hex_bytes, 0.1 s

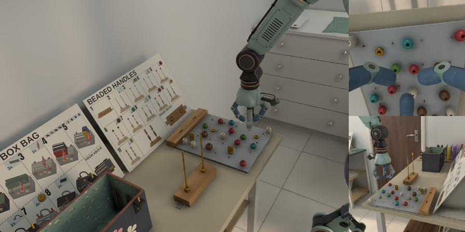R 192 695 943, 0 100 0, -94 0 -35, 29, tips 0 -22 132, 20 11 132, -19 11 132. Base. Camera 1610, -6 56 83, 99 10 0

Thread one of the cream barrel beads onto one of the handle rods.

7AA6FD87F800800800CB7800800800800800800800800800800800800
